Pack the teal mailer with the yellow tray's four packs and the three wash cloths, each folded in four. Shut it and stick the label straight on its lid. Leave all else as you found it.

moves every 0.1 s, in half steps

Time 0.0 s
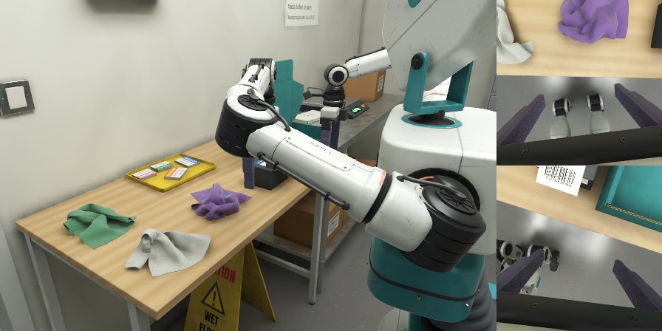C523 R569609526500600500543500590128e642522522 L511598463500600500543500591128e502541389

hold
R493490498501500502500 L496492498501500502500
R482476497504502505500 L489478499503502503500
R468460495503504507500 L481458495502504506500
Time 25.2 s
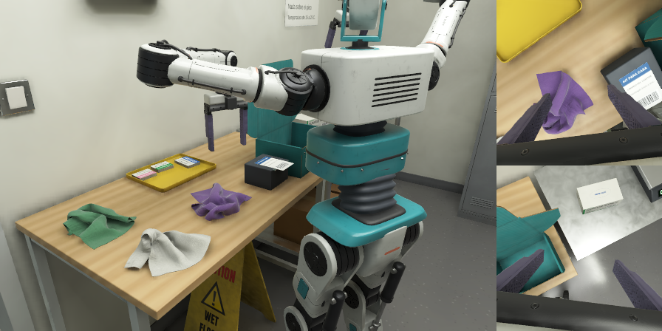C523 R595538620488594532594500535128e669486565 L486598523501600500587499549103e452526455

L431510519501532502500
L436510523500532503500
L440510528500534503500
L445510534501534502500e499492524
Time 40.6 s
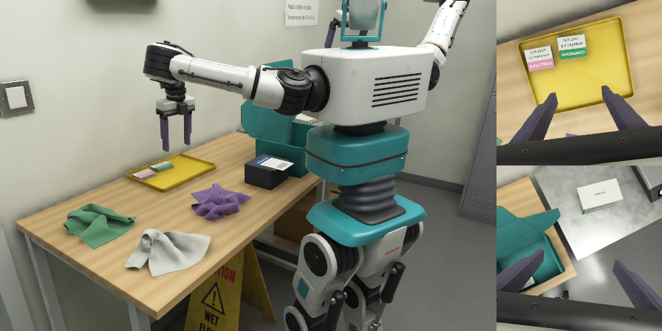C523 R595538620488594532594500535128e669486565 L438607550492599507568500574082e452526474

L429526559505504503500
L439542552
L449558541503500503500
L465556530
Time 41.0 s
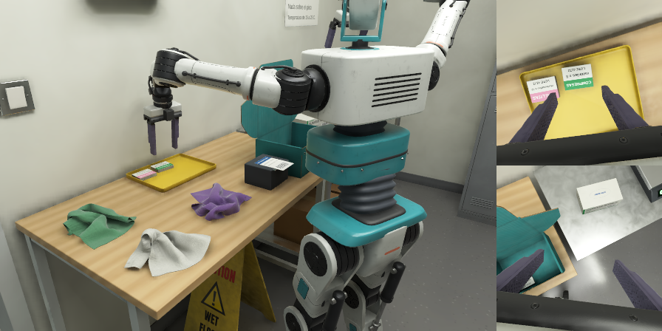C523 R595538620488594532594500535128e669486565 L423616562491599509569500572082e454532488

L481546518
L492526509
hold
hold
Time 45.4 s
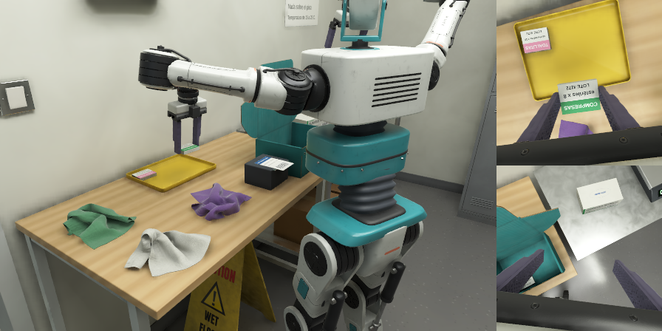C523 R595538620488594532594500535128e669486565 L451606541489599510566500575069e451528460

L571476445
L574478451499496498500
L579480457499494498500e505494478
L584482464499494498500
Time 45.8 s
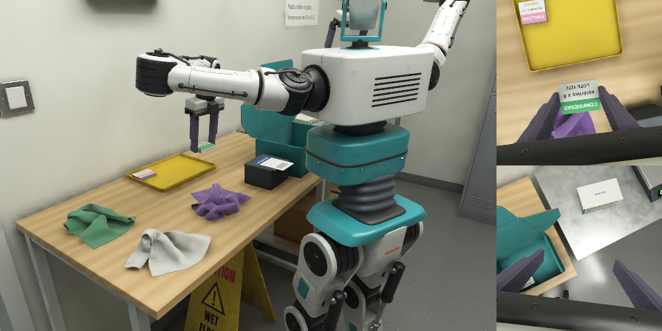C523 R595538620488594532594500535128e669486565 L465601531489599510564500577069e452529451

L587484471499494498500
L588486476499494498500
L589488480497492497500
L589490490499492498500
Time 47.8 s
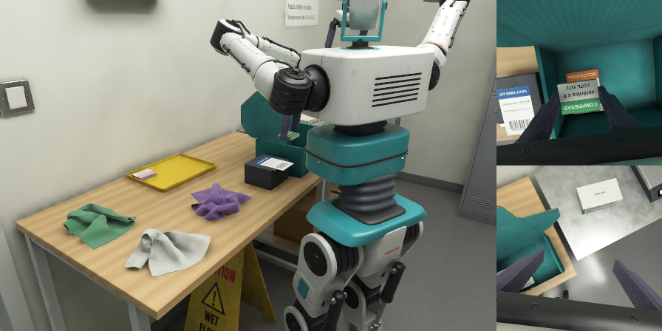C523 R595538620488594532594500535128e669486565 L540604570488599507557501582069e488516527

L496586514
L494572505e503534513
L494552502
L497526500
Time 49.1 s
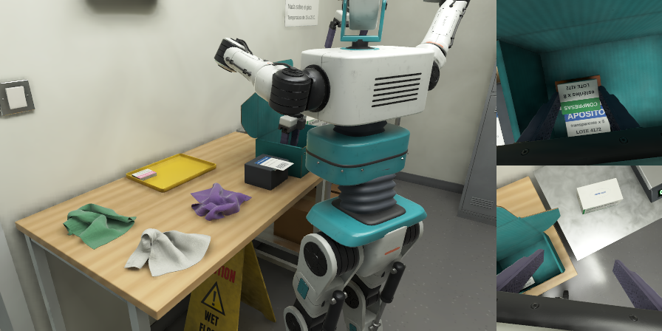C523 R595538620488594532594500535128e669486565 L539628573488599508557500582069e490528532

L498518501
hold
L500504500
hold
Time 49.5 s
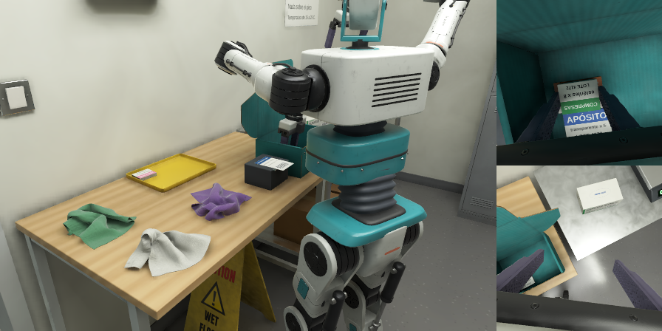C523 R595538620488594532594500535128e669486565 L539631573488599508557500582069e490529532

hold
L500498500500500500515
hold
L500500500
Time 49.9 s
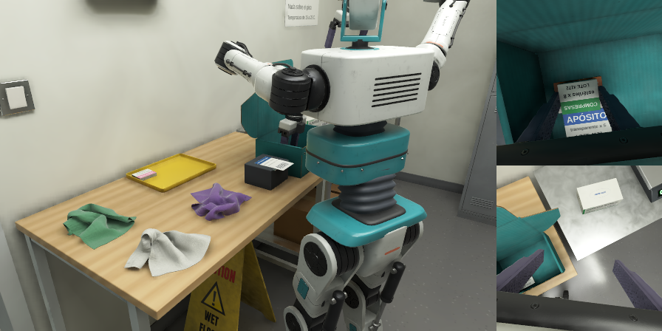C523 R595538620488594532594500535128e669486565 L539631573488599508557500582069e490529532

hold
hold
hold
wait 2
L502480499
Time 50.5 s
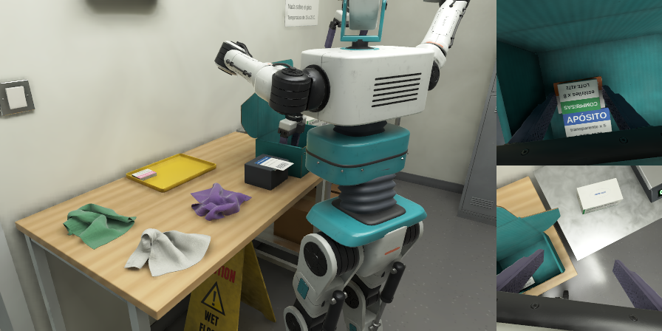C523 R595538620488594532594500535128e669486565 L539630573488599508557500582084e490529532

L503458497
L505434496e498458488
L506418495e497448484
L507410492e498450481
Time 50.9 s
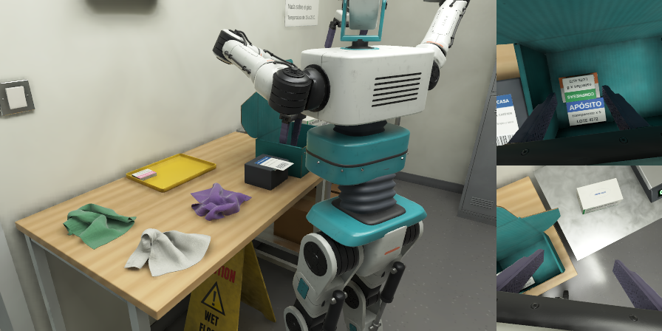C523 R595538620488594532594500535128e669486565 L540615572488599508557500582084e489521530

L502414486e491454476
L489426468e478458466
L476442448e465462456
L463466432e456472448
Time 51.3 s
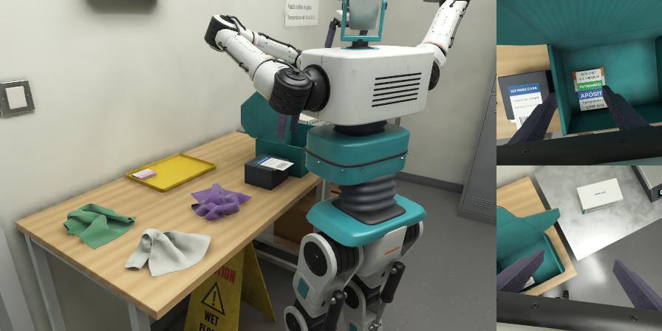C523 R595538620488594532594500535128e669486565 L537600563488599509557499582084e484511522

L457484427e449482443
L454492424e448490439
L451494424e449492433
L447496424497504500500e447498427
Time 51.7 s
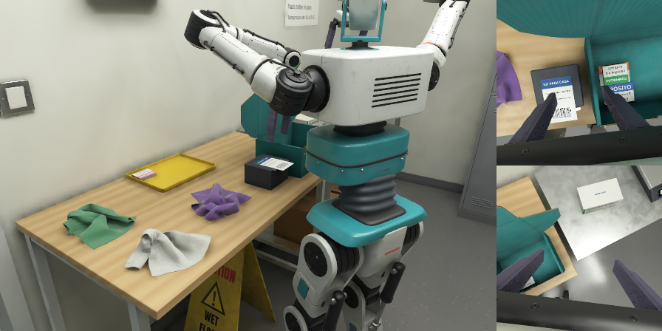C523 R595538621488594532594500535128e669486565 L528598549489599509557499582084e472508508

L444496430497508500500
L439496434497512500500
L436496436496514498500
L434498440496518498500
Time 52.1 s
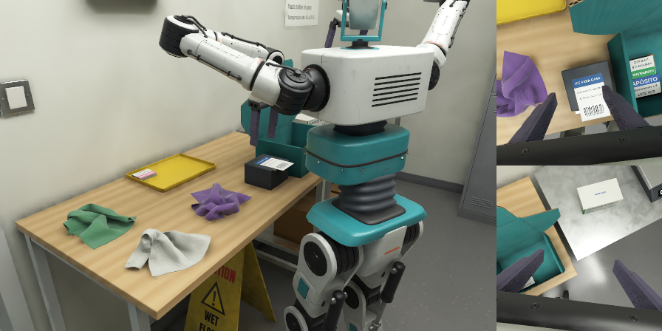C523 R595538621488594532594500535128e669486565 L512597532491599508565499576084e460512488

L431498443496520498500
L426498449496520498500
L424500456496524498497
L421504471494528499500
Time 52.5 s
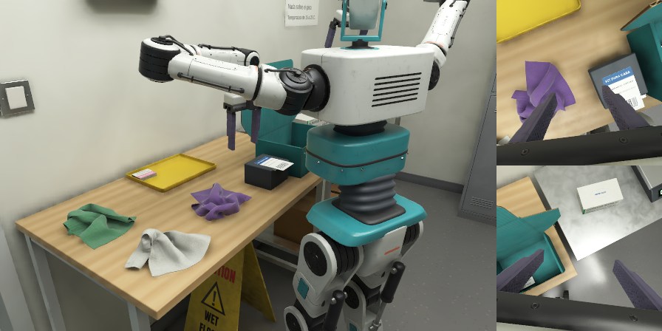C523 R595538620488594532594500535128e669486565 L498597523495600508576499565084e453523461

L418506487494530499500e503532433
L419510498494530499500e505526458
L423510506494532499497e502520478
L424510507494532499500
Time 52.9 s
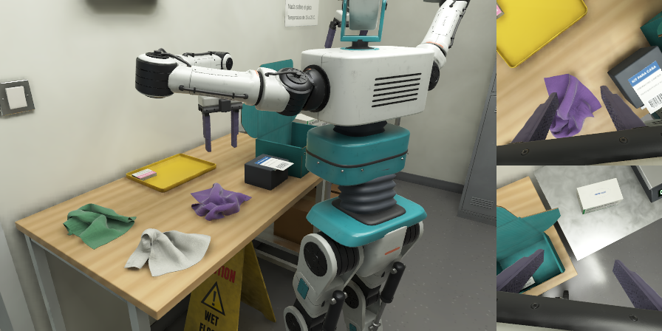C523 R595538620488594532594500535128e669486565 L481598521498600504589500545078e453530449

L423510510496532501497
L425510512496532501500
L427510515496532501497
L430510515498532501500
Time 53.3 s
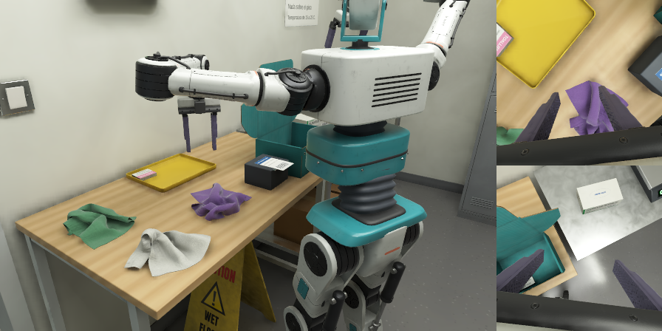C523 R595538620488594532594500535128e669486565 L462601525500600501598500519072e453531449

L431510517500532503497
L435508519500532503500
L438508522501532504500
L439510523502532506500
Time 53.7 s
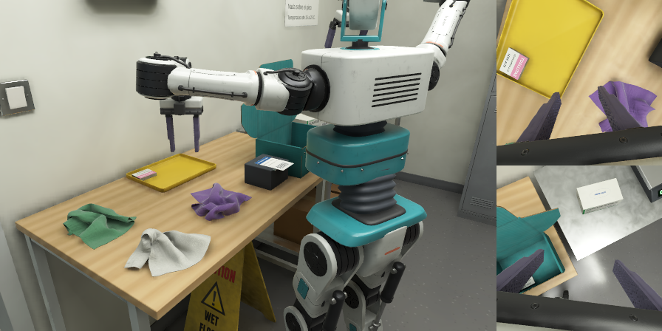C523 R595538620488594532594500535128e669486565 L450603528499600501600501498069e452532453

L438510524502532506497e498492522
L438508522501532504500
L439508523501532504500
L439510523501532504500
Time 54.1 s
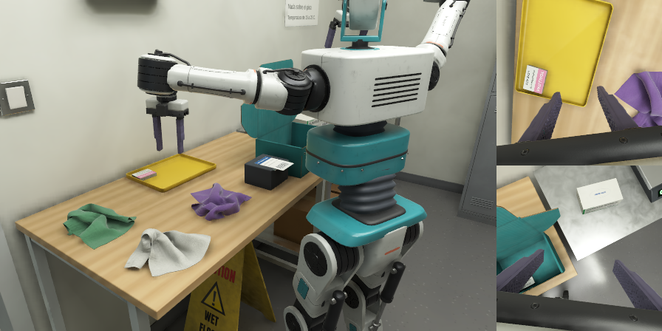C523 R595538620488594532594500535128e669486565 L434605534496600502595504470066e451531458

L439510523502532506500
L439510523502532506500
L439510523502532506497
L438514524501532504496
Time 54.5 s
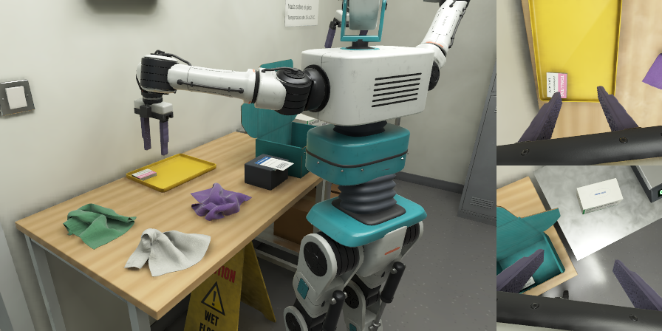C523 R595538620488594532594500535128e669486565 L421608539494600505585507448064e451531465

L436524526501532504500
L442544526501526504500e502512547
L452560523503516503500
L468558518
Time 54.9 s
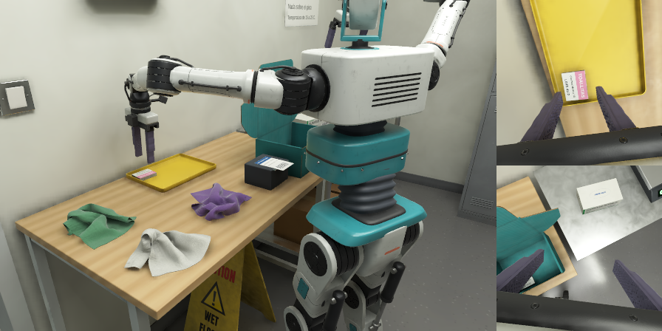C523 R595538621488594532594500535128e669486565 L409618545494600506575509435062e451535476

L482546512501502502500
L492524506
L498508501
hold
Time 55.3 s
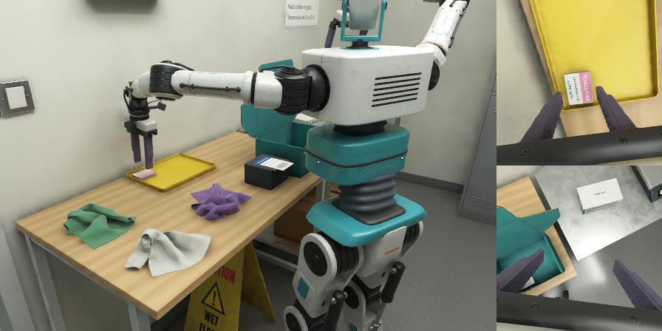C523 R595538620488594532594500535128e669486565 L408622546493600507575509435062e451538480

hold
L498506501
L498516501
L498526501
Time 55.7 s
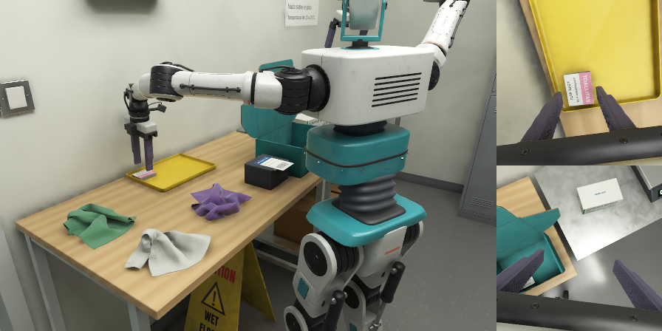C523 R595538620488594532594500535128e669486565 L408625546493600507575510435062e451539480

L498532501
L498534501
L498532501
L498526501
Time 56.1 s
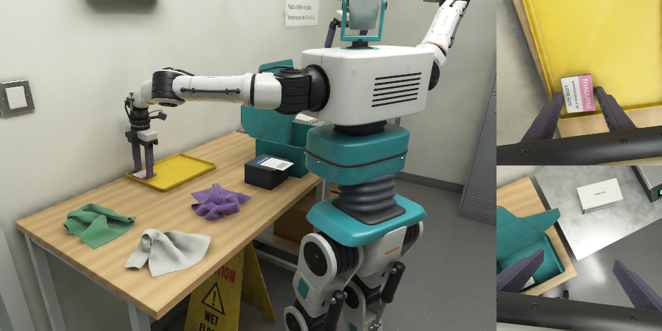C523 R595538620488594532594500535128e669486565 L407632546493600507575509435062e452543482

L498518501
L498508501
hold
hold
L500504500500500500497
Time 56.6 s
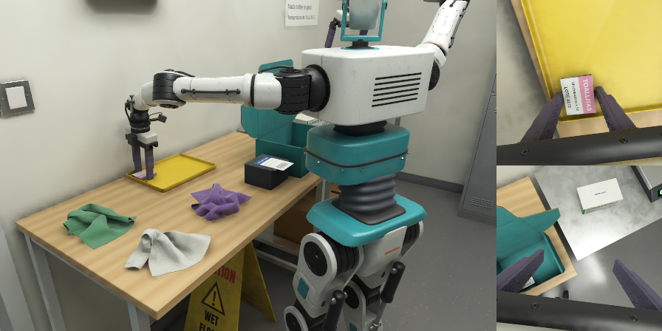C523 R595538620488594532594500535128e669486565 L407633547493600507575509435062e452544483

L500502500500500500496
hold
L500502500500500500497
hold
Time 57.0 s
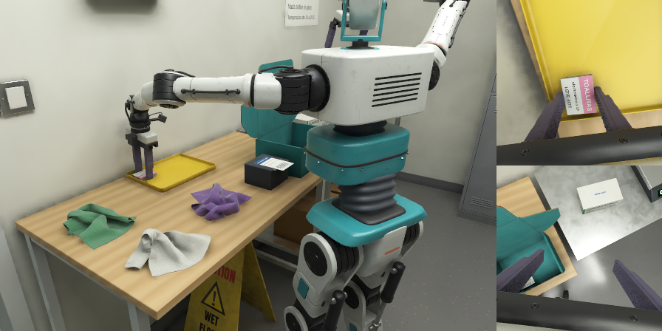C523 R595538620488594532594500535128e669486565 L407633547493600506575509435055e452544483

L500502500500500500497
hold
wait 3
L503482497
Re499500498 L507460497e496472483
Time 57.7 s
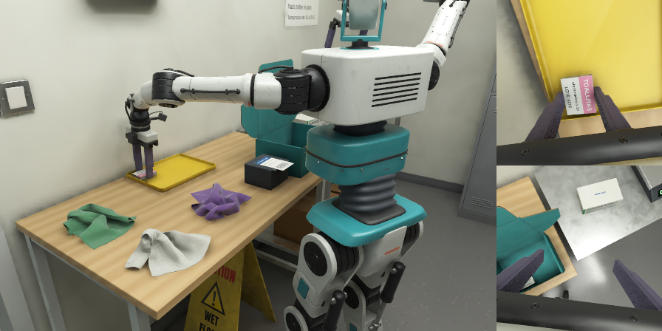C523 R595538621488594532594500535128e669486565 L408631546493600506575509435054e452543482

L515436493500496500500e497458471
L528422487500490500500
L548432480499480498500
L561452474499472496500
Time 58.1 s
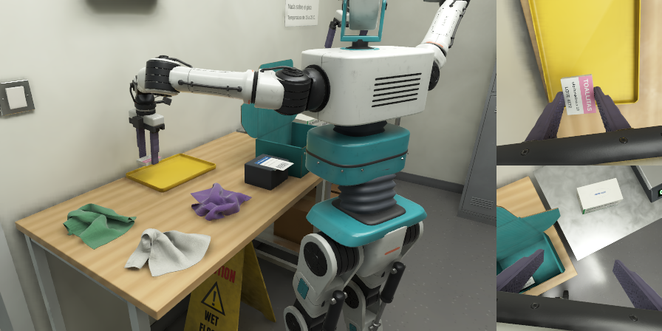C523 R595538620488594532594500535128e669486565 L414617544493600506580509441054e451535473

L566468473499468496500
L568474473498466494500
L568478473498466494500
L566480473499466496500
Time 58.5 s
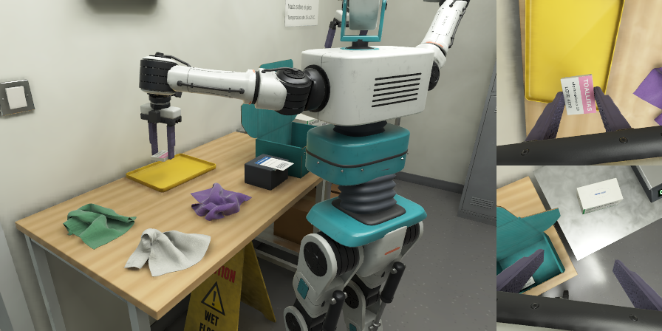C523 R595538621488594532594500535128e669486565 L430611537494600503594507466054e451532463

L567480472499466496500e504490466
L568478473498468494500
L567478475498468494500
L566480473498466494500
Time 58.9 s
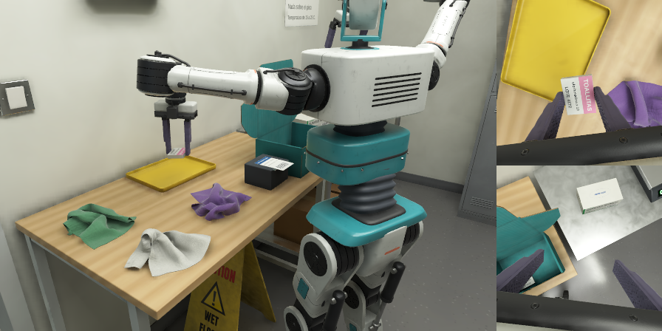C523 R595538621488594532594500535128e669486565 L445606531496600502599504491054e452531456

L568480473498466494500
L570480475499466496500
L571480479499466496500
L572484481499468496500
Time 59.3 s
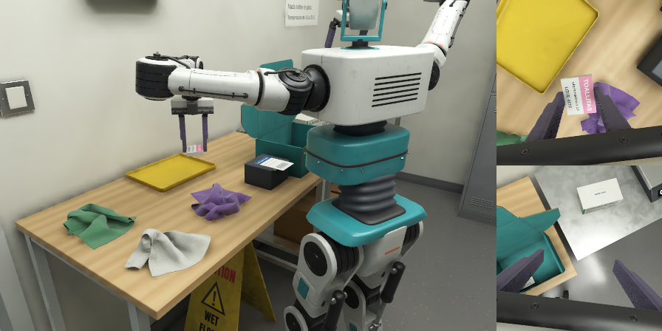C523 R595538620488594532594500535128e669486565 L461602525499600501599501516054e452531450

L574486484500468497500
L578486486499466498500
L581488489499466498500e500482513
L582490493499466498500e499474518
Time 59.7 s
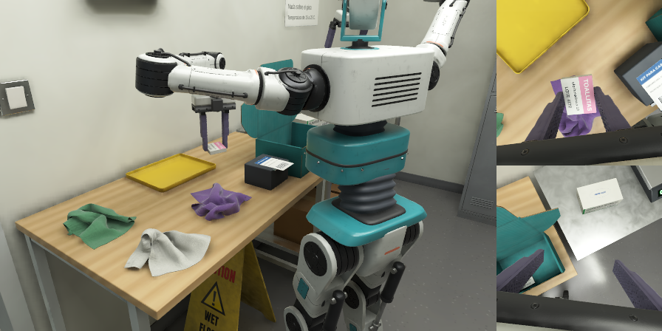C523 R595538620488594532594500535128e669486565 L476599522499600500593501538054e453530451

L582490493500466497500
L582490496500466497500
L586492505500468497500
L588494517499468498500
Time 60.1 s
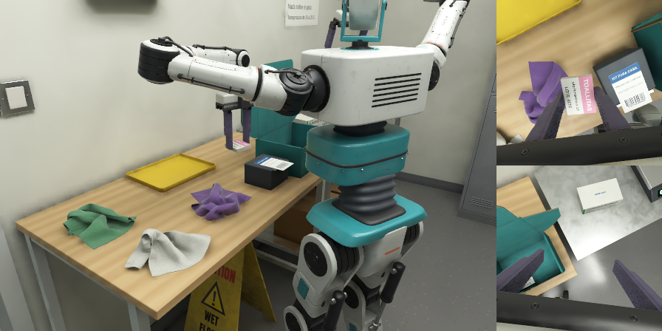C523 R595538620488594532594500535128e669486565 L497597522499600500578500562054e453524459

L586496531499472498500
L583500543500476497500e521452603
L580502551502478499500
L577504554502478499500
